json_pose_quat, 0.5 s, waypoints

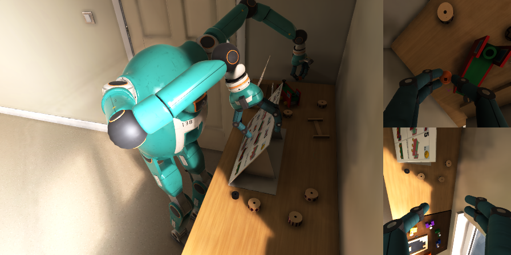R 498 -79 400, 41 13 -90, 79 45 43, 68, tips 0 -43 145, 12 42 146, -12 41 147. L 273 717 128, 7 13 -99, -32 -93 -15, 14, tips 0 15 145, 12 -16 146, -12 -16 146. Base. Camera 790 -620 907, -57 53 -62, 74 66 -11
{"right": {"position": [0.498, -0.079, 0.400], "rotation": [0.146, 0.499, 0.838, 0.168], "gripper": 0.068, "thumb": [0.000, -0.043, 0.145], "index": [0.012, 0.042, 0.146], "middle": [-0.012, 0.041, 0.147]}, "left": {"position": [0.273, 0.717, 0.128], "rotation": [0.072, -0.983, 0.165, -0.024], "gripper": 0.014, "thumb": [0.000, 0.015, 0.145], "index": [0.012, -0.016, 0.146], "middle": [-0.012, -0.016, 0.146]}, "base": [0.000, 0.000, 0.000]}

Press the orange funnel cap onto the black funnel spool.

{"right": {"thumb": [0.000, -0.044, 0.145], "middle": [-0.012, 0.042, 0.147]}, "left": {"position": [0.204, 0.690, 0.148], "rotation": [0.012, -0.988, 0.157, 0.001], "gripper": 0.000, "thumb": [0.000, 0.002, 0.140], "index": [0.012, -0.003, 0.141], "middle": [-0.012, -0.007, 0.143]}}
